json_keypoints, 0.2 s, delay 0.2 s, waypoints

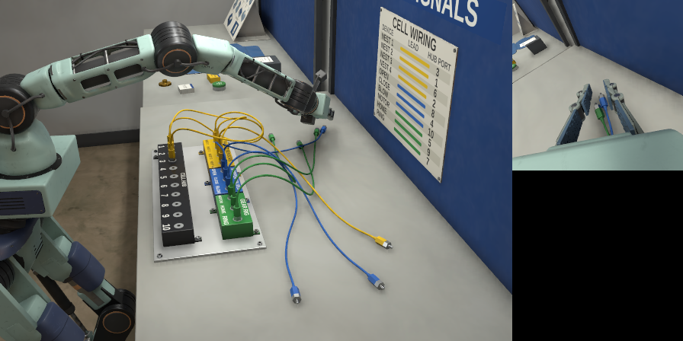R 756 402 55, 36 79 -50, 91 -42 -1, 30. Base. Camera 518 -1192 687, 2 89 -45, 100 -4 -3
{"arm": {"points": [713.6, 308.1, 115.9, 733.9, 412.8, 55.6, 778.9, 392.1, 55.2]}, "base": [0.0, 0.0, 0.000]}

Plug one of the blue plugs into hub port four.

{"arm": {"points": [709.5, 318.7, 90.2, 737.1, 421.7, 29.9, 780.7, 398.1, 29.9]}, "base": [0.5, -0.1, 0.000]}
